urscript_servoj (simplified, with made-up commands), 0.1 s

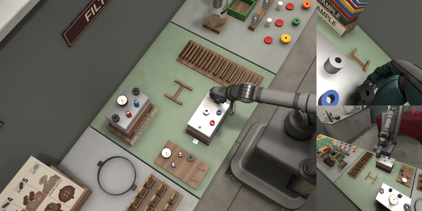R joints 37 -23 57 126 3 34 28, 410 138 927, 0 0 -100, 99 -12 0, 24, tips 9 21 104, 18 58 105, 3 58 105. Torso joints 430. Base. Camera 220 682 2215, 28 -28 -92, -83 -56 -8
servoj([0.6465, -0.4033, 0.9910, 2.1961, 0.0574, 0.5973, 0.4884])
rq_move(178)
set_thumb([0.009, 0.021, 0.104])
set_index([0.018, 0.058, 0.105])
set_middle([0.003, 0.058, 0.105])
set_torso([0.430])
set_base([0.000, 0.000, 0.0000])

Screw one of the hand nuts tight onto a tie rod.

servoj([0.8343, -0.4735, 1.1963, 2.1354, -0.0172, 0.7143, 0.8100])
rq_move(225)
set_thumb([0.017, 0.049, 0.093])
set_index([0.017, 0.038, 0.098])
set_middle([0.003, 0.048, 0.102])
set_base([0.000, 0.000, 0.0001])
